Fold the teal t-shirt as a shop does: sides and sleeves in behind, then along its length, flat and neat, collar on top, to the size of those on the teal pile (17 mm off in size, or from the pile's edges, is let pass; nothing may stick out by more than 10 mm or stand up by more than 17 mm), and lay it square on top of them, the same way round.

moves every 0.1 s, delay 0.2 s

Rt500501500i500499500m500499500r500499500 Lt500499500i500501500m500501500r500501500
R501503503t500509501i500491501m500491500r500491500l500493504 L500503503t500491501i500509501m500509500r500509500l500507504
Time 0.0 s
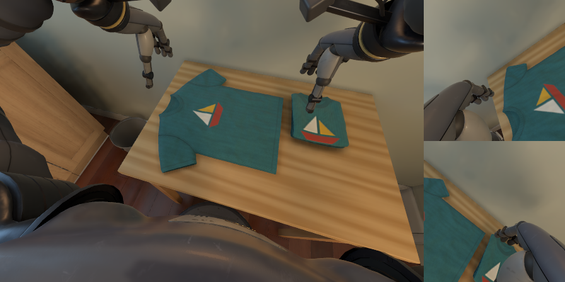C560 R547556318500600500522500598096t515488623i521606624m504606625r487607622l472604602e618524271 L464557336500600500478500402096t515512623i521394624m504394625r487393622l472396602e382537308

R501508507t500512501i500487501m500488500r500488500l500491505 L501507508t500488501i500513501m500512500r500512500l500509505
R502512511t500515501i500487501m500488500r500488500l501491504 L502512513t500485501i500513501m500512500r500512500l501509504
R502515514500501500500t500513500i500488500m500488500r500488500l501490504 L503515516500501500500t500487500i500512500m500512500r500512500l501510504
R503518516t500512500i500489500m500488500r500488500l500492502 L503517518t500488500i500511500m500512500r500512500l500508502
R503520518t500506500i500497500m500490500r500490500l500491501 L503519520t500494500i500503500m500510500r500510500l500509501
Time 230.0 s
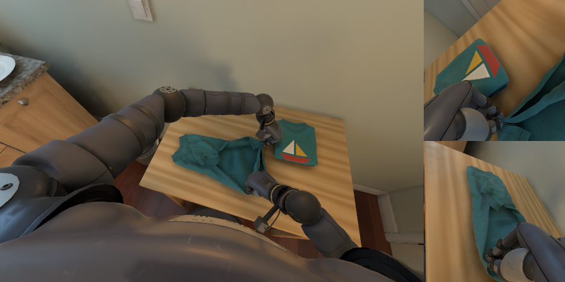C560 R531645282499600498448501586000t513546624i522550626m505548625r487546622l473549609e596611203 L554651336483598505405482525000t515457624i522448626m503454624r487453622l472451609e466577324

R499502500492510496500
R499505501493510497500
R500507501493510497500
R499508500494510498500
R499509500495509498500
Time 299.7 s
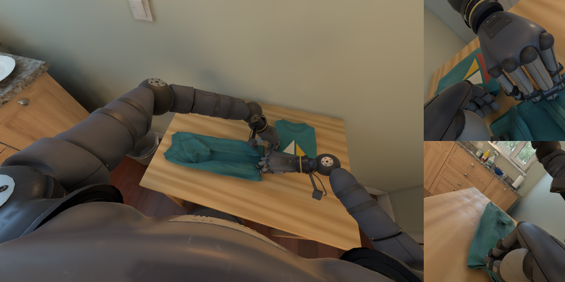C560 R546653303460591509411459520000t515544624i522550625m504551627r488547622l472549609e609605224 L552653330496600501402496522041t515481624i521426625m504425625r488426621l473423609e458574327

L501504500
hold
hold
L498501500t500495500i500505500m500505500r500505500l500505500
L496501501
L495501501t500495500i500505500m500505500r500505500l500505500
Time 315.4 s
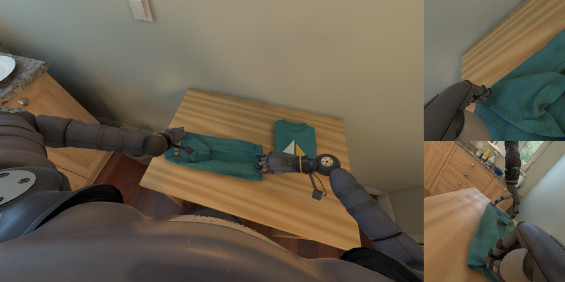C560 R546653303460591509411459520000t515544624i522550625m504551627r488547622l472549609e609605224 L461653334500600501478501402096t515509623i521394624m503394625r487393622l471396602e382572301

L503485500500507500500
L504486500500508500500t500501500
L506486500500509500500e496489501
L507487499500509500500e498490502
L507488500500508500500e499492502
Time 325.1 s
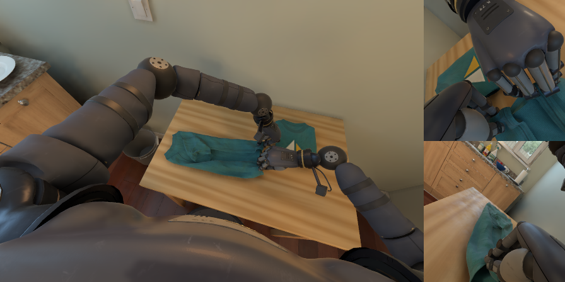C560 R544643304468594507408467522000t515544624i522550626m504551627r488547622l472549609e612601226 L548644330481598505404481521000t516463625i522448626m506448626r488453622l472451610e462562330

R496492501500501498500 L496489501
R496493501499501498500 L496491501500500499500
R496494501 L497492501
R497496500 L498495500
Rt506537477
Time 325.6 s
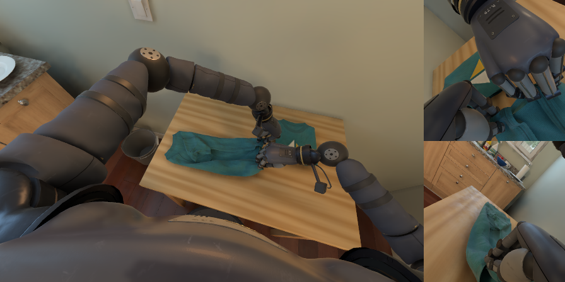C560 R542638304473596507407472524000t514545623i522550626m503551627r488547622l472549609e613600228 L546638331483598504404482521000t516463625i522448626m504448627r488453622l472451610e459557331

hold
hold
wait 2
R502503499 L501503500
R504506498 L502506499
R505508498501499502500 L503509499500500501500
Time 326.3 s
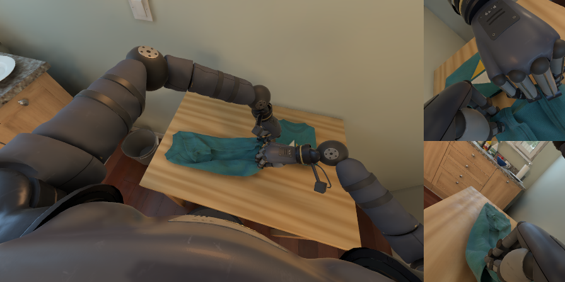C560 R542638304473596507407472524000t514545623i522550626m503551627r488547622l472549609e613600228 L546638331483598504404482521000t516463625i522448626m504448627r488453622l472451610e458556332

R505509498 L504510499
R505511498501499502500 L504512499500500501500
R505512498500499502500 L503513499501500501500
R505514498500499503500 L502514499501500501500
R504514498501498503500 L502513499500500501500
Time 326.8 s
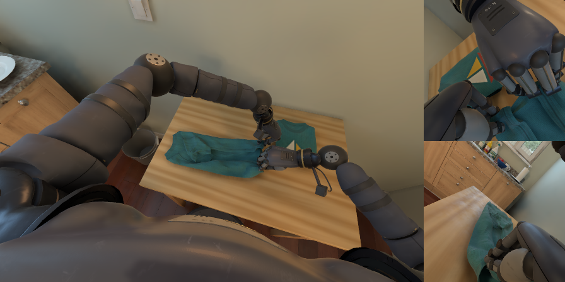C560 R544642303470595507408469523000t514545623i522550626m503551627r488547622l472549609e613601226 L548642331482598504404481521000t516463625i522448626m504448627r488453622l472451610e461560330

R503514499 L501514500500500502500
R502513500 L501514500501500502500
R501513500 L500512500501500502500
R501512501 L499511500
R501510501 L499510500500500501500e502510497
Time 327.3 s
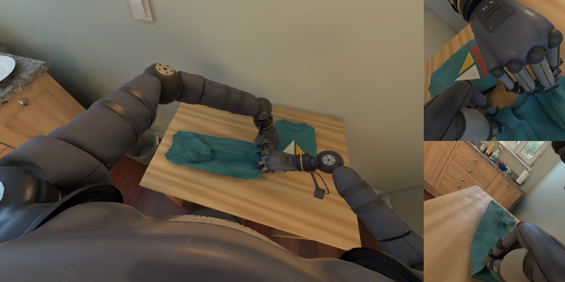C560 R546650303467594507408466521000t514545623i522550626m503551627r488547622l472549609e611603224 L549650330478597505405478521000t516463625i522448626m504448627r488453622l472451610e465564328

R500507501 L500508500500500501500e501511496
R500504500
hold
hold
hold
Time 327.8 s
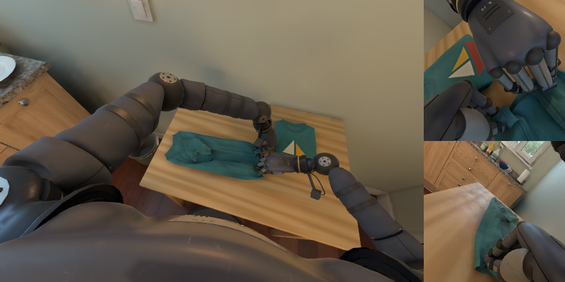C560 R546655303467594507408466521000t514545623i522550626m503551627r488547622l472549609e609604224 L548655331477597505405476521000t516463625i522448626m504448627r488453622l472451610e466569327

R502500500499500499500
R504499499499500498500t505529483i497484492m501490493r499504500l499504501
R504499499500500497500t502504496i500502499m500508499r499515501l498516502
R504499499500500497500t501477501i500521501m501524500r500523501l498525501
R503499499499500497500t501471502i500527501m501519499r501523500l501522499
R502499500499500497500t500472502i499521499m501514498r501512499
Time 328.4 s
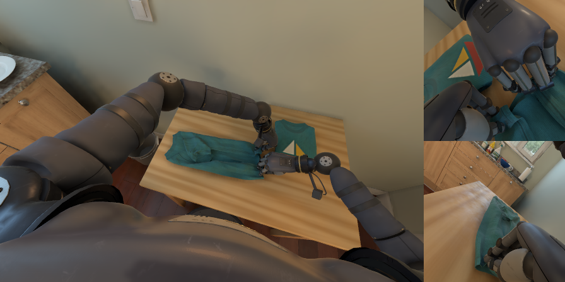C560 R547654303469595507407468521000t514547622i523551625m503554627r487553622l471555611e610604224 L548655331477597505405476521000t516463625i522448626m504448627r488453622l472451610e466569327

R501498500499500497500t500487501i498510499m500507499r500508499l502508498
R501498500499500497500
R500497500499500496500t500499500
R500496500499500495500m500501500
R499494499499500494500
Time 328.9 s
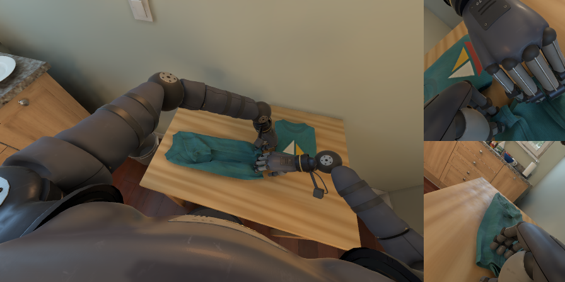C560 R549654302474597505406474521046t515516625i521577625m504577626r487577622l472579609e612602225 L548655331477597505405476521000t516463625i522448626m504448627r488453622l472451610e466569327

R498492499499500494500
R496490499498500494500
R496490500498500493500
R496492500499500494500
R496494499499500496500
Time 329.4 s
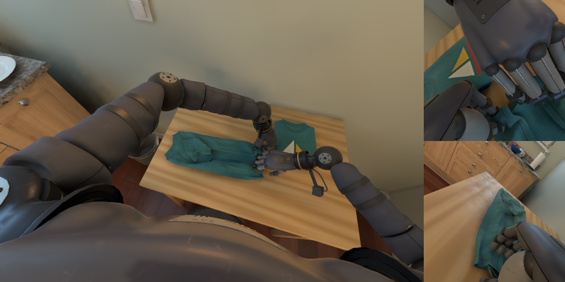C560 R548650302485599503404485522046t515516624i521578626m504578626r487578622l472580609e613600228 L548655331477597505405476521000t516463625i522448626m504448627r488453622l472451610e466569327

R495496500500500498500
R495497500500500498500
R497498500
hold
hold
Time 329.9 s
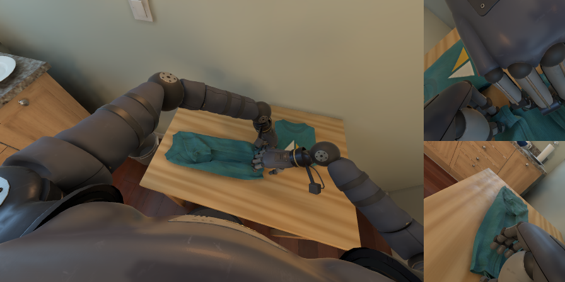C560 R546648302492600502403492522046t515516624i521578626m504578626r487578622l472580609e613600231 L548655331477597505405476521000t516463625i522448626m504448627r488453622l472451610e466569327

R500502501
R500505502
R500508502
R500509503
R500510504
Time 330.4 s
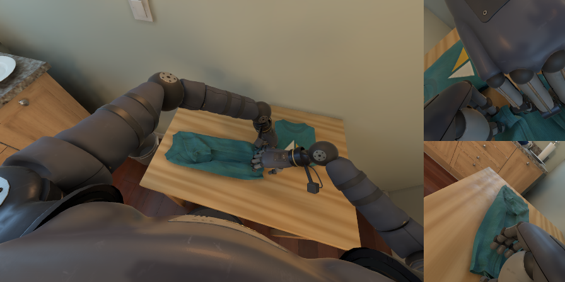C560 R546649303493600502403493522046t515516624i521578626m504578626r487578622l472580609e613601231 L548655331477597505405476521000t516463625i522448626m504448627r488453622l472451610e466569327

R500510504500500501500
R500510504
R501510504
R500508503
R500506502
